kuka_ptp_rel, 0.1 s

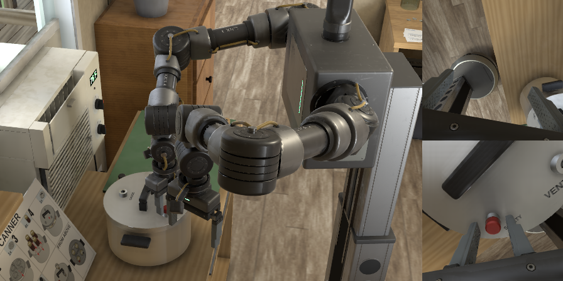R joints 85 -5 -113 85 -66 -3 43, 466 13 185, 0 0 -100, -68 -73 0, 39. L joints 117 49 -118 133 -73 8 -139, 400 316 370, 0 0 -100, 77 -64 0, 110. Torso joints 905. Base. Camera 441 1367 1334, -6 -82 -56, -100 6 2

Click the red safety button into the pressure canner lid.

R: PTP_REL {A1 -0.05, A2 -0.09, A3 0.00, A4 -0.03, A5 -0.01, A6 -0.03, A7 0.06}
R: GRIP(44.4)
